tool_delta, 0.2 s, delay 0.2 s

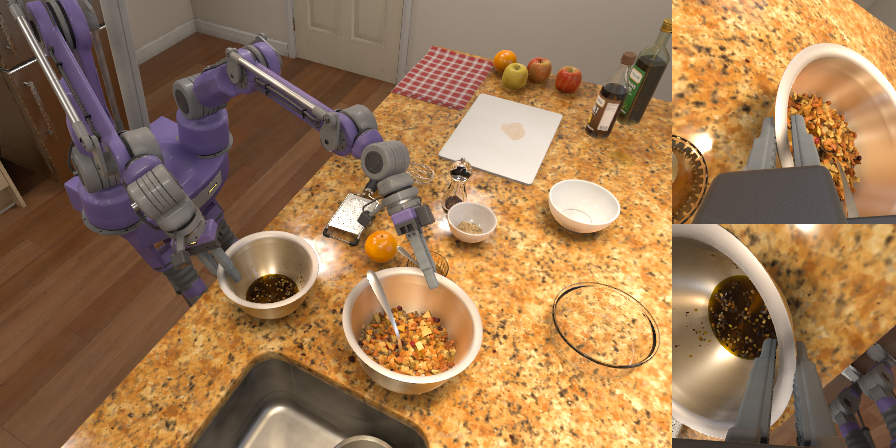R -210 778 632, 36 93 0, -93 36 -1, 13. L 173 733 585, 36 61 -71, -37 -60 -71, 12. Camera 1755, 0 71 71, 100 1 0

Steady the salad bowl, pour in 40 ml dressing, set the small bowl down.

R500496489500500500488 L500501500498500498489
